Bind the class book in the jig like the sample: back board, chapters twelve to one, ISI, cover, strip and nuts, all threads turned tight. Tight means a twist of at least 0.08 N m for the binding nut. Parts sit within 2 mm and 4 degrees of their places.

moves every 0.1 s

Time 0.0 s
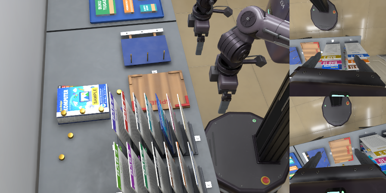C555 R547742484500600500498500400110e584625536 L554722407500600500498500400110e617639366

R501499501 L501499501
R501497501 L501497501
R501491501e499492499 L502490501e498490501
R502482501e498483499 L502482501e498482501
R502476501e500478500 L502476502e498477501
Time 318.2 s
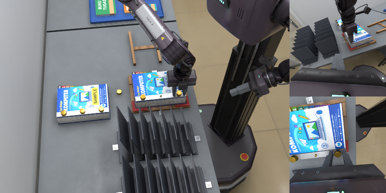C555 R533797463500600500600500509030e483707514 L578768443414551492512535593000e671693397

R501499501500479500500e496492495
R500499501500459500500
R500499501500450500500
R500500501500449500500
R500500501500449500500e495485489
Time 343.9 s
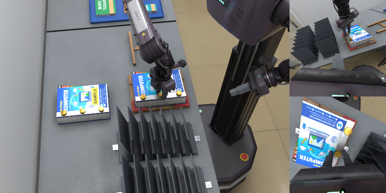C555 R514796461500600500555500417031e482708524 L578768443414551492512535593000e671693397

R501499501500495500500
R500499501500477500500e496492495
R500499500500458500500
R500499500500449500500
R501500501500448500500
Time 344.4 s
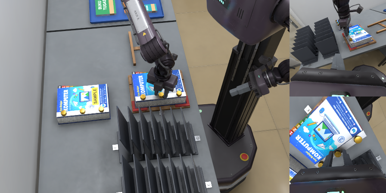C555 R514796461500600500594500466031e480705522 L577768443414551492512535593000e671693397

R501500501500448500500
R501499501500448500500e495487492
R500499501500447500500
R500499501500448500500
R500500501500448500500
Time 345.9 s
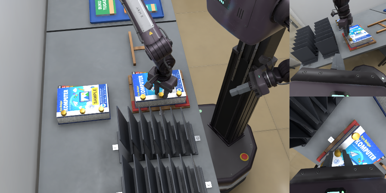C555 R514796461500600500412500548031e475683507 L578768443414551492512535593000e671693397

R500500501500448500500e500492494
R501500501500447500500e500495496
R500500501500448500500e500499499
R500499501500448500500e500497498
R500499502500451500500e500500500
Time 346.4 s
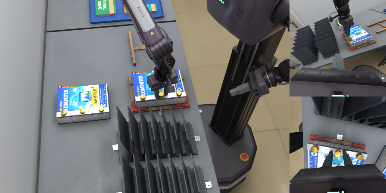C555 R514796461500600500408500461031e476680504 L578768443414551492512535593000e671693397

R500499501500470500500
R500500501500490500500
hold
hold
R500499501500500500469
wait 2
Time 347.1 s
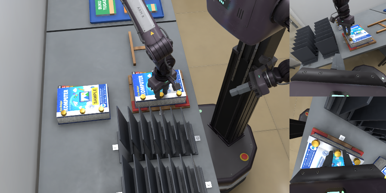C555 R514796461500600500422500437031e476680504 L578768443414551492512535593000e671693397

hold
hold
hold
R501500502500504500500
R501500502500522500500
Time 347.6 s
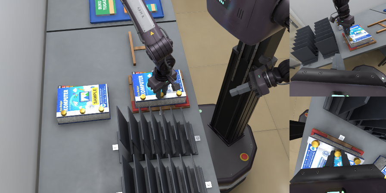C555 R514796461500600501418500443021e476681504 L577768443414551492512535593000e671693397

R501500502500542500500
R501500501499551500500
R501500501499552500500
R501500501500552500500
R501500501500552500500
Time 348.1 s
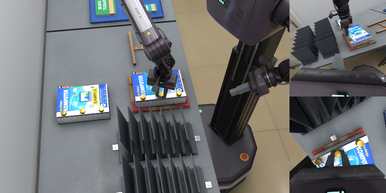C555 R514796461500600500406500535021e475689511 L577768443414551492512535593000e671693397

R501500501500552500500
R500500502500553500500e502512510
R500500502500552500500
R500500502500552500500
R500500502500552500500
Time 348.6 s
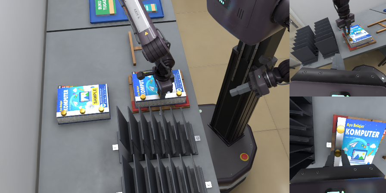C555 R514796461500600500479500598021e477696517 L578768443414551492512535593000e671693397

R500500502500553500500e503510507
R500500502500552500500
R500500502500552500500
R500500502500552500500
R500500502500552500500
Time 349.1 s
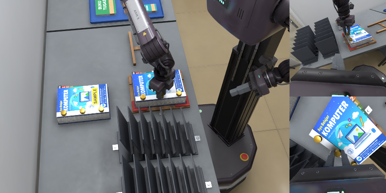C555 R514796461500600500570500571021e479703522 L578768443414551492512535593000e671693397

R500500502500552500500
R500500502500553500500e503506503
R500500502500553500500e500499498
R500500502500552500500e500499498
R500500502500552500500e499498498
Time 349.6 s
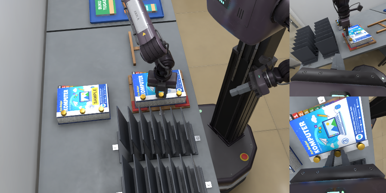C555 R514796461500600500598500479021e481706523 L578768443414551492512535593000e671693397

R501500502500552500500
R501500502500552500500
R501500502500549500500e504508504
R501500502500530500500
R501500502500510500500
